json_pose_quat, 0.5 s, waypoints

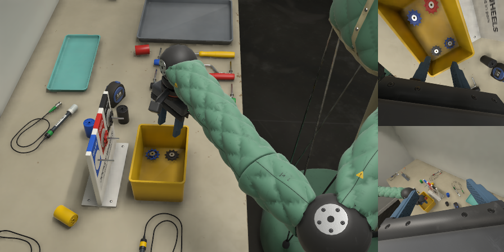R 622 -270 1368, 74 53 -40, 57 -82 -3, 110. L 662 70 928, 13 -4 -99, 55 -83 11, 46. Camera 782 883 1762, -15 -69 -71, -98 21 0
{"right": {"position": [0.622, -0.270, 1.368], "rotation": [0.176, -0.800, -0.244, -0.519], "gripper": 0.110}, "left": {"position": [0.662, 0.070, 0.928], "rotation": [0.039, 0.955, 0.288, 0.054], "gripper": 0.046}}

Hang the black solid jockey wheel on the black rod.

{"left": {"position": [0.660, 0.070, 0.859], "rotation": [-0.001, 0.939, 0.343, 0.003]}}
